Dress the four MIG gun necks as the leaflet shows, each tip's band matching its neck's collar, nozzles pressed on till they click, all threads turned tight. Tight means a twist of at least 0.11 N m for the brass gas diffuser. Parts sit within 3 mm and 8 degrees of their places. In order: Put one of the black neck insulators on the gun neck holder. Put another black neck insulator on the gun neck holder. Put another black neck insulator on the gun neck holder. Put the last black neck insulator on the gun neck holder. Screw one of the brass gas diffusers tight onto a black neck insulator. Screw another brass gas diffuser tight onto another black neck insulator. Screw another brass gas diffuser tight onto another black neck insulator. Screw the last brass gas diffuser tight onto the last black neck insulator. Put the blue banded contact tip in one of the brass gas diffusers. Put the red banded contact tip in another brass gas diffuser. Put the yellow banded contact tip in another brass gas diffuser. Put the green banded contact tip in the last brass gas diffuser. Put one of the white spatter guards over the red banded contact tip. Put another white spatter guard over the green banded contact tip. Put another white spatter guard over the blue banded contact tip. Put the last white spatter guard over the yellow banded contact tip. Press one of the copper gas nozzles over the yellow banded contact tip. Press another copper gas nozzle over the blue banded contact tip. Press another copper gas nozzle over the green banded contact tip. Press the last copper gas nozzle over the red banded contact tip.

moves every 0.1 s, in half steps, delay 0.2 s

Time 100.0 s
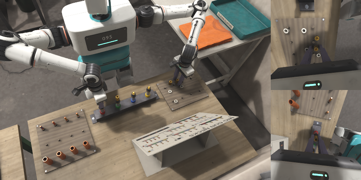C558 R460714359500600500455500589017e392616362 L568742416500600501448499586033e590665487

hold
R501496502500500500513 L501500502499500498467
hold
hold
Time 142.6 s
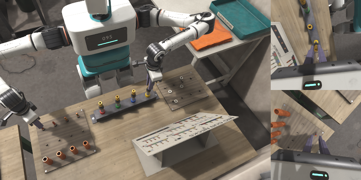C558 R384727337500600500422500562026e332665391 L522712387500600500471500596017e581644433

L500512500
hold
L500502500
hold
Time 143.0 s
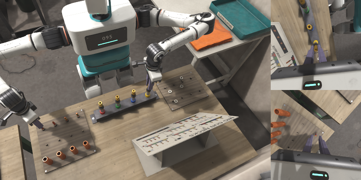C558 R384727337500600500422500562026e332665391 L522713387500600500471500596017e581644433

hold
L500504500
L500506500
L500506500
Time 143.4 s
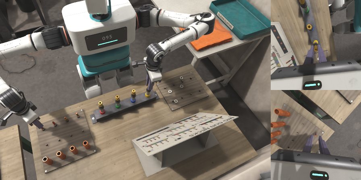C558 R384727337500600500422500562026e332665391 L522713387500600500471500596017e581645433

hold
hold
L500504500500536500500
L500504500500572500500e503506501
L500504500500592500500
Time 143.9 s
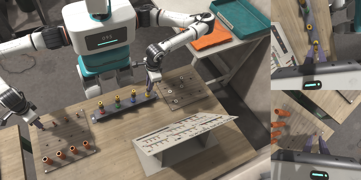C558 R384727337500600500422500562026e332665391 L522714387500600500471500596017e581645433

L500504500500600500500
L500504500500604500500
L500504500500606500500e502510499
L501504502500606500500
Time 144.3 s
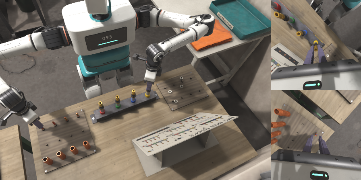C558 R384727337500600500422500562026e332665391 L522714387500600500533500595017e582647432

L501504502500606500500
L501504502500606500500
L501504502500606500500e502510499
L501504502500606500500
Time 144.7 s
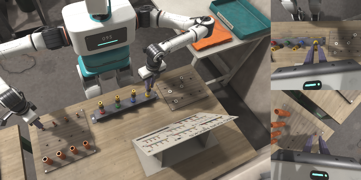C558 R384727337500600500422500562026e332666391 L522714387500600500590500544017e582649432

L501504502500606500500
L501502502500606500500
L503502501500606500500e499508498
L503502501500606500500
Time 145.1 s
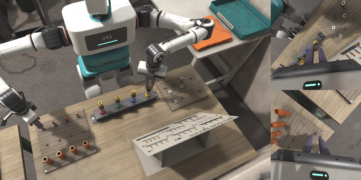C558 R384727337500600500422500562026e332666391 L522714387500600500594500467017e582652431

L503502501500604500500
L503502501500604500500
L503502501500604500500e499506498
L503502501500606500500
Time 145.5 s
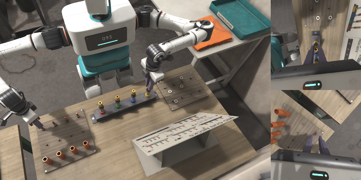C558 R384727337500600500422500562026e332666391 L522714387500600500543500410017e582654431

L503502501500606500500
L503502501500604500500
L503502501500604500500e499506498
L503502501500604500500
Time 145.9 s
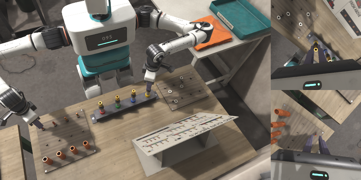C558 R384727337500600500422500562026e332666391 L522714387500600500466500406017e582656430

L502502499500604500500
L502502499500604500500
L502502499498606501500e501506502
L502502499500606500500
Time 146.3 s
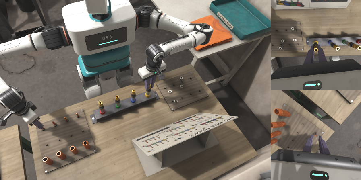C558 R384727337500600500422500562026e332665391 L522714387500600500409500458017e582658430

L502502499500602500500
L502502499500594500500
L502502499500582500510
L502502499500550500500e501498502
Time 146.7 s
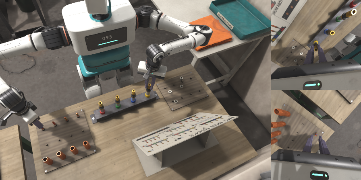C558 R384727337500600500422500562026e332665391 L522714387500600500406500534017e582660429

hold
L500502500500502500500
L500500500500494500500
L500498500500466500500
